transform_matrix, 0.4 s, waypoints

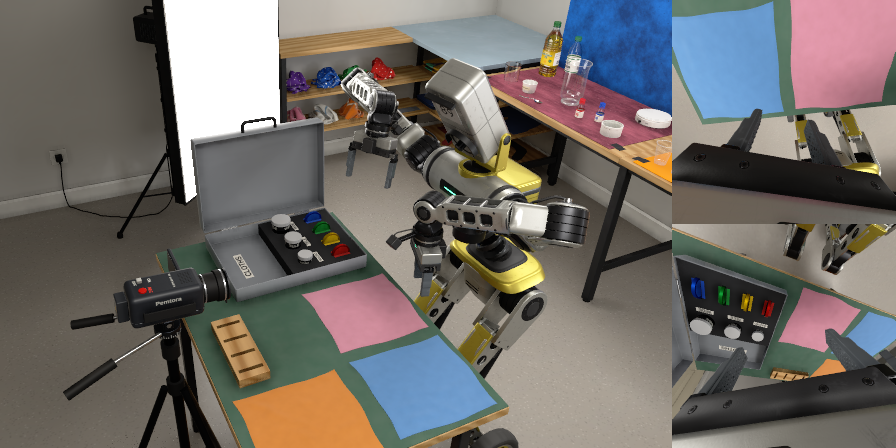R 267 -177 282, 22 13 -97, -50 87 0, 110. L 326 176 187, 0 0 -100, -38 -93 0, 60. Base. Camera 1116 1136 1130, -42 -73 -54, -88 48 3
right matrix: -0.839 -0.496 0.224 0.267 -0.479 0.868 0.130 -0.177 -0.259 0.002 -0.966 0.282; gripper: 0.110
left matrix: 0.926 -0.378 -0.003 0.326 -0.378 -0.926 0.000 0.176 -0.003 0.001 -1.000 0.187; gripper: 0.060
base: 0.000 0.000 0.000

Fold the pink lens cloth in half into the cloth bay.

right matrix: -0.839 -0.496 0.225 0.267 -0.479 0.868 0.129 -0.177 -0.259 0.001 -0.966 0.283
left matrix: 0.926 -0.378 -0.001 0.325 -0.378 -0.926 -0.001 0.176 -0.001 0.001 -1.000 0.187
base: 0.010 0.000 -0.032
